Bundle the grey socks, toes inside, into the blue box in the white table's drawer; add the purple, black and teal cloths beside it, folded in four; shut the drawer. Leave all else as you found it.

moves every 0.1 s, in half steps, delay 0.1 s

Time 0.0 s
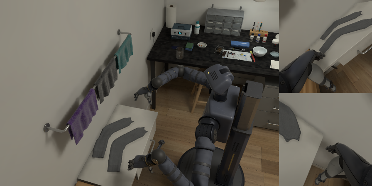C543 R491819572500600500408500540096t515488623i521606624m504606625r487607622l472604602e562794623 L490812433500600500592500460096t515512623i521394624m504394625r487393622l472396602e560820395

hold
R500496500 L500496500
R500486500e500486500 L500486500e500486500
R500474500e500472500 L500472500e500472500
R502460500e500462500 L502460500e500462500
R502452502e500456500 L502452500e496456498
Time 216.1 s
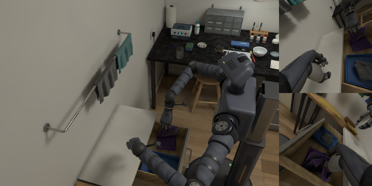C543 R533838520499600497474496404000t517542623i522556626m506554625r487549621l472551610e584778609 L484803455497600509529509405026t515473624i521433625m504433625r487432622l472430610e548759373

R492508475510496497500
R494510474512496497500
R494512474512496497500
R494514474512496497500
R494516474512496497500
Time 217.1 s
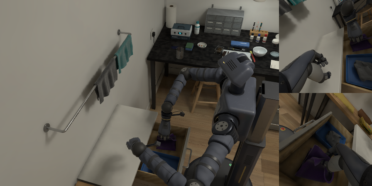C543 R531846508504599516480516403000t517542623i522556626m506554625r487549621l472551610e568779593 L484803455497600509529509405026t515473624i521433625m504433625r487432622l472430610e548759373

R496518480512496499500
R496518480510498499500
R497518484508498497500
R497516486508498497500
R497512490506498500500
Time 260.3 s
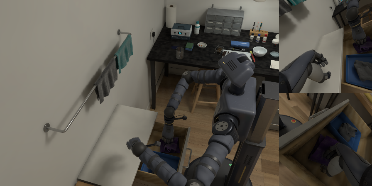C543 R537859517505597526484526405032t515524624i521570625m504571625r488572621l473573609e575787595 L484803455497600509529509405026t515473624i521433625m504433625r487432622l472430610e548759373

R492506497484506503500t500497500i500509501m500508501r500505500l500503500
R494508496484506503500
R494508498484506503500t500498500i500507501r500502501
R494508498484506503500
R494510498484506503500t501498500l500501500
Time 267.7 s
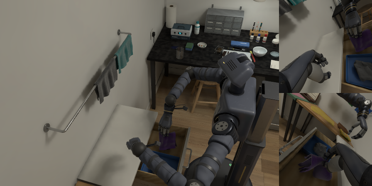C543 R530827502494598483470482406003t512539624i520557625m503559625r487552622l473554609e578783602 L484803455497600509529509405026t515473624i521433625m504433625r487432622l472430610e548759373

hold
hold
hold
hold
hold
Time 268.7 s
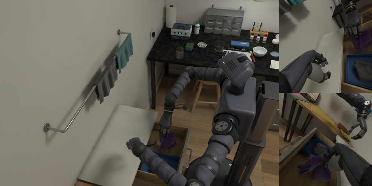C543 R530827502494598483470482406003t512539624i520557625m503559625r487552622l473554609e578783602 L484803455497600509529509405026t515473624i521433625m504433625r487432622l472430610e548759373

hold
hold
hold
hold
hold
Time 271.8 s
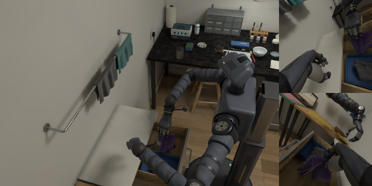C543 R528827496490595469471467410003t512540623i520557625m503559625r487552622l473554609e581789600 L484803455497600509529509405026t515473624i521433625m504433625r487432622l472430610e548759373

R494510480473500508500
R495516484473500508500m502486494
R495524490475502508500
R498528494479502508500
R500526496485500507500
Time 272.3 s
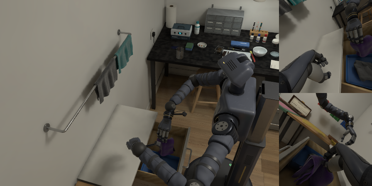C543 R526831491484583447474445421003t512541623i520558626m503560626r487552622l473554609e590802597 L484803455497600509529509405026t515473624i521433625m504433625r487432622l472430610e548759373

R500518496488500505500
R500510498r500499499
hold
hold
hold
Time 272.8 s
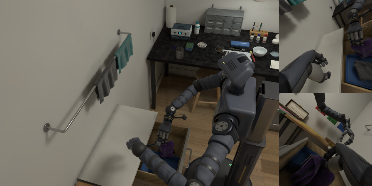C543 R526834490481579442475439425003t512541623i520558626m503560626r487551621l473554609e593807594 L484803455497600509529509405026t515473624i521433625m504433625r487432622l472430610e548759373

hold
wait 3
R502502506
R503506512502500500500
R506510520504498500500e505492514
R508512523504498500500
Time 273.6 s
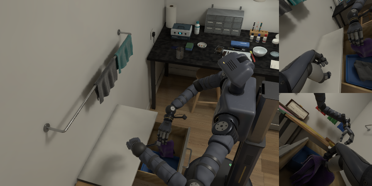C543 R527835492481580442475439424003t512541623i520558626m503560626r487551621l473554609e594806596 L484803455497600509529509405026t515473624i521433625m504433625r487432622l472430610e548759373

R510512527506500498500
R510510527506500498500
R508508529508500497500
R508506529508500497500
R508506529508500497500
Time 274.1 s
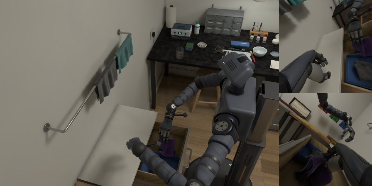C543 R529838500483583447474444421003t512541623i520558626m503560626r487551621l473554609e597803601 L484803455497600509529509405026t515473624i521433625m504433625r487432622l472430610e548759373

R510508527508500497500
R510512527510500497500
R508514525512500497500
R508514521510500497500
R505512518508498497500t509540476
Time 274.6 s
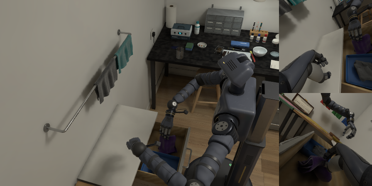C543 R532841508485588455473453416003t512540623i520558626m503560626r487551621l473554609e599800605 L484803455497600509529509405026t515473624i521433625m504433625r487432622l472430610e548759373

R505512514508498497500
R503508510506500498500
R502504504
hold
hold
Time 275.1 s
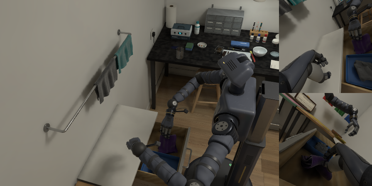C543 R532843510487590458473456414003t512540623i520557626m503559626r487551621l473554609e599799606 L484803455497600509529509405026t515473624i521433625m504433625r487432622l472430610e548759373

R500504504504500500500e494488506
R503508510508500497500
R505512514514502497500
R505516516516502495500
R505518516518502495500
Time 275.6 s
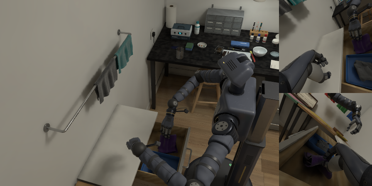C543 R533846513489593466471464411003t512540624i520557625m503559626r487551621l473554609e597795607 L484803455497600509529509405026t515473624i521433625m504433625r487432622l472430610e548759373

R505520516519502492500
R505520514519502492500
R503522514520502494500
R503524512522502494500
R505524512521502492500
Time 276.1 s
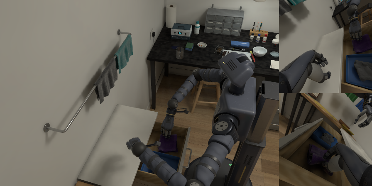C543 R535852517494598484467483407003t512540624i520557625m504559626r487551621l473554609e593792607 L484803455497600509529509405026t515473624i521433625m504433625r487432622l472430610e548759373

R503522510523502492500
R503522508523502492500
R500518506523500492500
R502516504521500492500
R502512502517500493500
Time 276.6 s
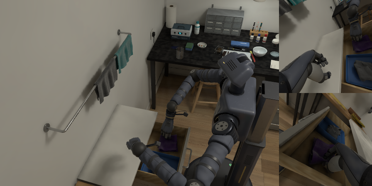C543 R536858520502600506466506406003t512539624i520556625m504558625r487551621l473554609e587791604 L484803455497600509529509405026t515473624i521433625m504433625r487432622l472430610e548759373

R500506500512500495500
R500502500506500498500
hold
hold
hold
R500502500504500500500t509541476
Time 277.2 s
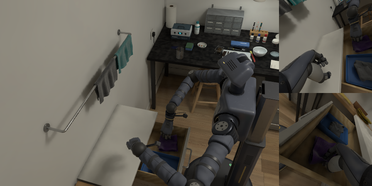C543 R536859520503599510466510407003t512539624i520556625m504558625r487551621l473554609e585791602 L484803455497600509529509405026t515473624i521433625m504433625r487432622l472430610e548759373

R500502500506500498500t507532484i500483493m501491496r500502501l500502500
R500500502508500495500t504512496i501495498m501497499r500506501l500506500
R500500502510500495500t503497500i501503500m500502500r500509500l500508500
R500500504512498497500t503491500i500508500m500506500r500509499
R500498504512498497500t503495500i500504500m500503500r500505500l500504500
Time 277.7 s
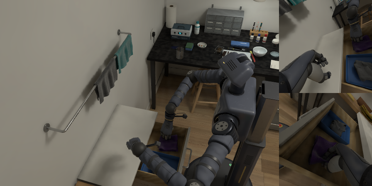C543 R536859521506598517467518407011t514534624i521560625m504560625r487559621l473561609e582790600 L484803455497600509529509405026t515473624i521433625m504433625r487432622l472430610e548759373

R500496504510500495500t502491499i500509500m500508500r500507501l500507500
R502496504510500495500t500495500
R502496502508500497500t499496500i500507500m500508500r500506500l500506500e488488497
R502496500r500503500
R500498500502500500500m500501500
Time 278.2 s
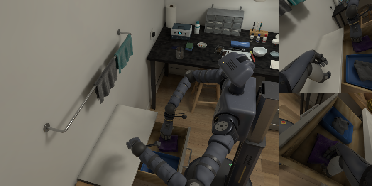C543 R536858522509597524467526409028t515526624i521569625m504570625r487567622l473570609e579788599 L484803455497600509529509405026t515473624i521433625m504433625r487432622l472430610e548759373

Ri500500501m500498500
Ri500498500
Ri500498500m500498500
hold
R500498502r500501500
R500488502498500500500
R500476502496502500500t500499500i500501500m500501500l500501500
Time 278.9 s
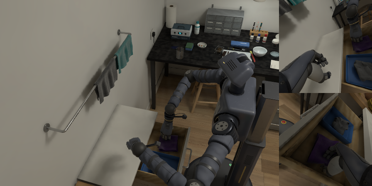C543 R536857522509597525467526409026t515526624i521567625m504568625r487568622l473570609e579788599 L484803455497600509529509405026t515473624i521433625m504433625r487432622l472430610e548759373

R500460500494504502500
R500448498490508505500
R496444494487514507500
R493446491485520507500
R491452487485522507500
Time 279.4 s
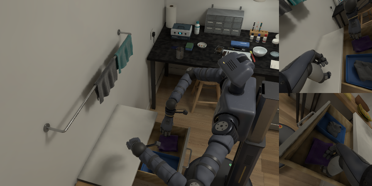C543 R535845521506599515459517410028t515525624i521568625m504569625r487569622l473571609e582785604 L484803455497600509529509405026t515473624i521433625m504433625r487432622l472430610e548759373

R491460483486520505500
R493470485488516505500
R495478486492510505500
R497488492496506502500
hold
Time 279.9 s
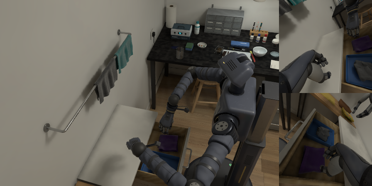C543 R533836517503600504446505416028t515525624i521568625m504569625r487569622l473571609e583785605 L484803455497600509529509405026t515473624i521433625m504433625r487432622l472430610e548759373

hold
R500492502498506500500r500501500 L500498502502496500500m500499500
R498484502496514500500t500499500i500501500l499501500 L500496502504490502500t500501500i500499500r500499500l500499500
R496474504494522502500 L500494504506484502500
R496468504494528502500m500501500r500501500l500501500 L498492504508478501500t500502500i500498500m500499500r500498500l500498500
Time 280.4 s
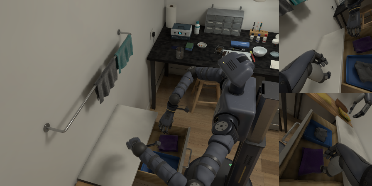C543 R533834517503600502440503420029t515525624i521569625m504569625r487569622l473571609e585785606 L484802455496599511534511407027t515474625i521432625m504432625r487432622l472430610e549758372

R494464506492532503500e509496509 L496492506510476501500m500499500
R492464507492534503500t500499500i500501500m500501500r500501500l500501500 L496492506510476501500t500502500m500498500l500498500
R491464507492532503500 L497492508510476501500
R491466507492532503500t500498500i500501500m500501500r500501500l500501500 L497490508510478501500i500499500m500498500r500499500
R489466507492532503500l500501500 L497490508508478501500t500501500
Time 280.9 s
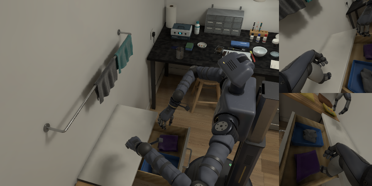C543 R530824518499600494417496444032t514523624i521570625m504570625r487571622l473573609e587786607 L483800458492598519555520419031t515476624i521430625m504430625r487430622l472427610e552757369

R489466507492532503500i500501500m500501500r500501500l500501500 L497490508508476501500i500499500r500498500l500499500
R487466507492532507500 L497492508510476503500t500501500i500499500
R487468507493530509500 L497492508511478507500
R487468507493524515500 L497490508511482511500
R485468507496522522500 L495488510513484515500
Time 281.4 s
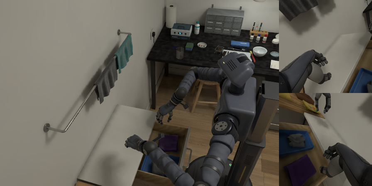C543 R527815520492599488406488468033t514522624i521571625m504571625r487572622l473573609e587788606 L482797460484596524568529432033t514477624i521429625m504429625r487428622l472427610e555756368

R481468510496522526500 L495490510515484517500
R479470510494520527500 L497490512516484519500
R475472510494520525500 L497488512514484519500
R473472510494520525500 L495488512513484517500
R471472510494522527500e497514488 L493488515513484517500
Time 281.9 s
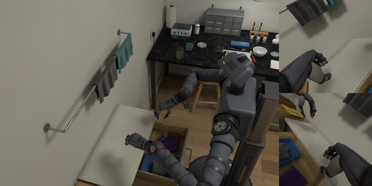C543 R519806523464592487408463490033t514522624i521571625m504571625r487572622l473573609e589792604 L480794463463587533571549449033t514477624i521429625m504429625r487428622l472427610e557756367

R471472510496522526500e495514486 L493488515514486519500
R469472509496520524500 L491488515516486519500
R469472509494520525500 L491486515516484519500
R469474510494522527500 L491486515514484519500
R469474510496522526500 L491486517514484519500
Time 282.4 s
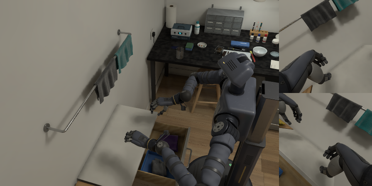C543 R510798526441581492419442510033t514522624i521571625m504571625r487572622l473573609e588797600 L477790468444574537567567466033t514477624i521429625m504429625r487428622l472427610e555762369

R469474509498518526500 L489486515514486521500
R470474506500512528500 L489486515514490523500
R471474508503506532500 L489484515512494525500e489532515
R471474508507502532500 L489484515510496527500e489532517
R471476508509500531500e500498504 L487484517510498527500e489534517
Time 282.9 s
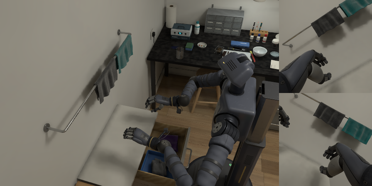C543 R501790528421562499439423516034t514522624i521571625m504571625r487572622l473573609e587800596 L473785472427556540552583480033t514477624i521429625m504429625r487428622l472427610e551771373

R470478506509500533500e500498502 L485484517510498527500
R468476507509500533500 L485484515510498527500
R468476507509500533500 L485482515508498527500
R468476507509500533500 L483482517508498527500
R468476507509500531500 L481482518510498529500
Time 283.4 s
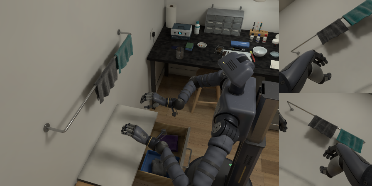C543 R492783530406535503465407509034t514522624i521571625m504571625r487572622l473573609e587801595 L469780476415532542530595489033t514477624i521429625m504429625r487428622l472427610e549782379

R466476507509500531500 L481480518510498529500
R466476507509500533500e483494491 L481478518510498527500
R466476507509500533500e479490492 L481478520510498527500
R466474507509500533500e475488488 L479478518510498527500
R464474507509500531500 L477480518510498529500
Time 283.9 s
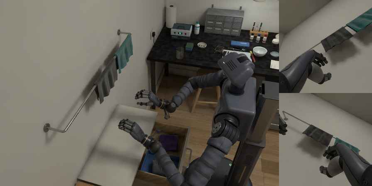C543 R482775532400505505495400501034t514522624i521571625m504571625r487572622l473573609e582799593 L463773481409505542505600498033t514477624i521429625m504429625r487428622l472427610e545791389

R464472507509498531500 L475478518510500531500
R463472509510498531500 L475476520510500531500
R463472509510500531500 L474476520510500531500
R463472509510500531500 L472476520510500531500
R462472507510498531500 L472474520510500531500
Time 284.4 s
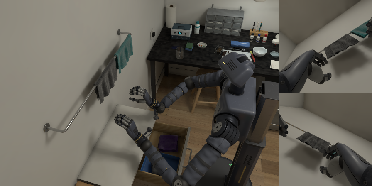C543 R473767534402479503521402493034t514522624i521571625m504571625r487572622l473573609e573794587 L457767485412477541478597507033t514477624i521429625m504429625r487428622l472427610e537796403

R460470507510498531500 L469472518510500531500
R460470507510500531500 L468470521510500531500
R464472507508500529500 L469472518508500527500
R468476507508500523500 L475476516508500523500
R476480506507500517500 L481482512506500520500
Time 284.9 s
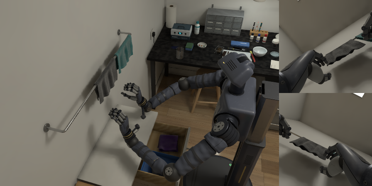C543 R463758535413450499549415484034t514522624i521571625m504571625r487572622l473573609e561786575 L448758491423448538451585516033t514477624i521429625m504429625r487428622l472427610e528794420

R484486505505500512500 L487488509503500514500
R492492503500500506500 L494494504
hold
hold
hold
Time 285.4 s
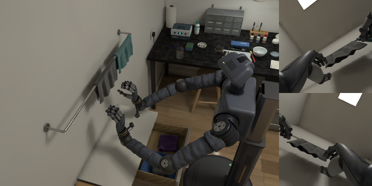C543 R461756536416445497554418483034t514522624i521571625m504571625r487572622l473573609e559784570 L447756492427443537445582517033t514477624i521429625m504429625r487428622l472427610e525793425

R494496504 L496492500
R489492507 L490484501502500500500
R484482505 L486476499
R482476505 L484470499
R483472507500502502500 L486466499500498500500
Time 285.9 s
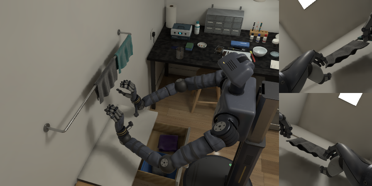C543 R458752537416445498554418483034t514522624i521571625m504571625r487572622l473573609e557781568 L444751492426443537446582518033t514477624i521429625m504429625r487428622l472427610e524791426

R485472507 L488466501
R484470505 L488464503
R486470505 L488464503
R490466505 L490466503
R494464502 L492466503
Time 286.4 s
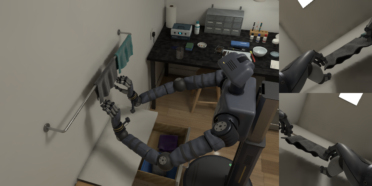C543 R454744538417444498555418482034t514522624i521571625m504571625r487572622l473573609e554776565 L441742492426443536445582517033t514477624i521429625m504429625r487428622l472427610e521786427

R496468502 L496468500
R500472502 L500470500
R502478500 L502478500
R500484500 L500484500
R500492500
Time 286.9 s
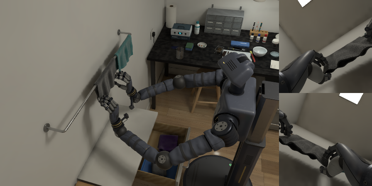C543 R453738539417445498555418482034t514522624i521571625m504571625r487572622l473573609e554774568 L440735492426443536445582518033t514477624i521429625m504429625r487428622l472427610e520784426

hold
hold
hold
hold
hold
